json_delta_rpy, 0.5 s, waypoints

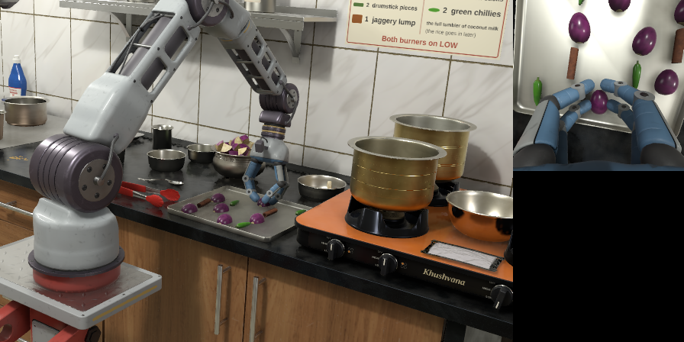R 817 -98 25, -28 -5 -96, -18 98 0, 7, tips 18 -13 144, 18 11 144, -18 20 146, -18 -19 146. Camera -476 -845 509, 83 49 -27, 53 -85 6

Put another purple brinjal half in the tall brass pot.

{"arm": {"position": {"x": 0.3, "y": 0.0, "z": 40.8}, "rotation": {"roll": 0.0, "pitch": 0.1, "yaw": 0.0}, "grip": 0.05, "thumb": {"thumb_x": 0.0, "thumb_y": -0.2, "thumb_z": 0.2}, "index": {"index_x": 0.0, "index_y": -0.5, "index_z": -0.4}, "middle": {"middle_x": 0.0, "middle_y": -7.0, "middle_z": -2.1}, "ring": {"ring_x": 0.0, "ring_y": 7.8, "ring_z": -2.2}}}
